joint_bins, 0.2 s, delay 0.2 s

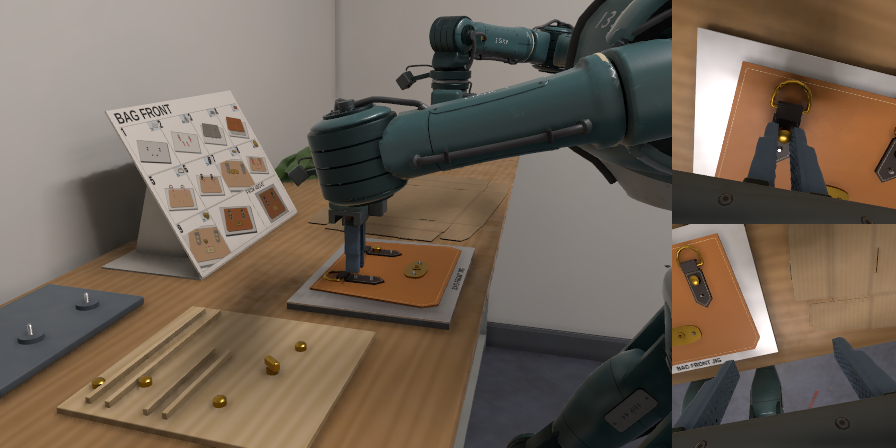R joints 92 71 -85 130 -85 95 -121, 338 -270 167, 0 0 -100, 0 -100 0, 92. L joints 75 11 -87 88 76 -90 77, 434 -19 49, 0 0 -100, 0 -100 0, 13. Torso joints 366. Base. Camera 188 841 371, 29 -91 -28, -95 -30 -1

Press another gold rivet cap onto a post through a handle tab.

128 128 128 128 128 128 128 212 126 128 127 127 126 130 128 0 128 128 128 128
